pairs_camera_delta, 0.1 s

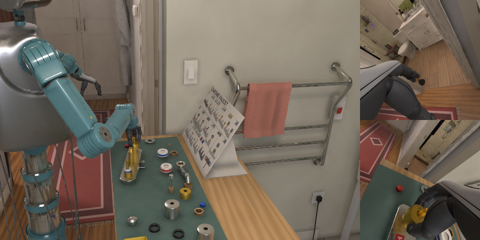R -206 107 1550, -2 92 39, 28 -37 88, 37, tips 15 20 124, 24 72 125, 7 73 125. L -479 -128 1851, -2 92 39, -71 27 -66, 96, tips 15 12 123, 21 -106 124, 4 -106 125. Base. Camera 780, 2 -92 -39

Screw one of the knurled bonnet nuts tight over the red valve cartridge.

R: position x=+0 y=+1 z=+0 rotation rx=-0.4 ry=+16.1 rz=+6.9 grip=-15 thumb thumb_x=+1 thumb_y=+16 thumb_z=-3 index index_x=-1 index_y=-7 index_z=-2 middle middle_x=+0 middle_y=-8 middle_z=-2 | L: position x=+0 y=+0 z=+0 | base forward=+0 left=+0 turn_left=+0.0
